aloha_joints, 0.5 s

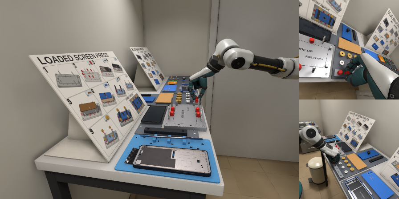R joints 13 53 100 30 -76 43, 489 -535 26, 1 0 -100, 83 -56 0, 5, tips 15 36 124, 24 56 126, 6 56 125, -9 40 59, -21 39 54. Torso joints 273. Base. Camera 651 146 240, 7 -95 -31, -100 -6 -6
[0.229, 0.930, 1.746, 0.517, -1.319, 0.748, 0.05, 0.015, 0.036, 0.124, 0.024, 0.056, 0.126, 0.006, 0.056, 0.125, -0.009, 0.040, 0.059, -0.021, 0.039, 0.054, 0.273, 0.000, 0.000, 0.000]

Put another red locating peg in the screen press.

[0.397, 0.774, 1.779, 0.405, -1.516, 0.665, 0.00, 0.017, 0.049, 0.120, 0.022, 0.048, 0.123, 0.006, 0.051, 0.123, -0.010, 0.041, 0.057, -0.021, 0.041, 0.051, 0.273, 0.000, 0.000, 0.000]
